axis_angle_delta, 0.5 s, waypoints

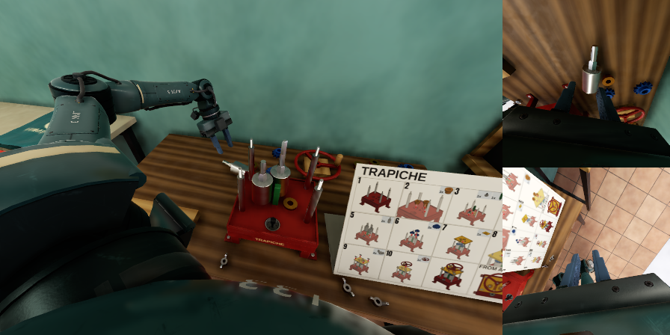R 335 -342 346, 23 -8 -97, -34 -94 0, 24. L 447 503 133, 8 -32 -95, 100 -3 9, 40. Base. Head 42 42. Camera 92 55 543, 55 49 -67, 66 -75 0

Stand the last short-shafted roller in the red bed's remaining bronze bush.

right position: 0.0 0.0 0.0
left position: 1.8 2.4 -4.8; rotation: -0.36 0.39 0.85 11.0
base: 0.0 0.0 0.0
